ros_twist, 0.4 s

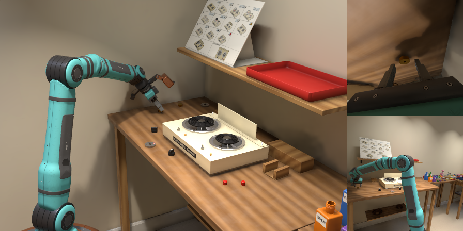R 819 144 30, 46 -32 -83, 56 83 0, 51. Base. Camera -628 -1351 826, 67 64 -38, 69 -72 -1

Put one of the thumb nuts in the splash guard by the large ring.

twist: {linear: {x: -0.002, y: 0.000, z: -0.010}, angular: {x: 0.00, y: 0.00, z: 0.00}}
gripper: {position: 0.051}
cmd_vel: {linear: {x: 0.000, y: 0.000}, angular: {z: 0.000}}
